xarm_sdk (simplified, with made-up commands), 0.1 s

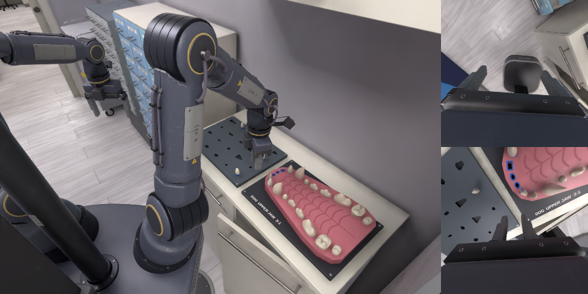R 323 -381 875, -1 0 -100, -96 -28 1, 26. L 456 134 955, 0 0 -100, 0 -100 0, 110. Base. Camera -257 -352 1454, 74 11 -66, 11 -99 -4
right.set_servo_cartesian([323.1, -380.9, 875.0, 179.7, -0.1, -73.8])
right.set_gripper_position(205)
left.set_servo_cartesian([456.1, 133.6, 954.8, -180.0, 0.1, 0.0])
left.set_gripper_position(850)
base.move(0.0, 0.0, 0.0)

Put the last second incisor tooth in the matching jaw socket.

right.set_servo_cartesian([326.7, -365.7, 874.2, 180.1, 0.1, -83.8])
left.set_servo_cartesian([456.2, 133.6, 954.7, -180.0, 0.0, 0.0])
base.move(0.0, 0.1, 0.0)
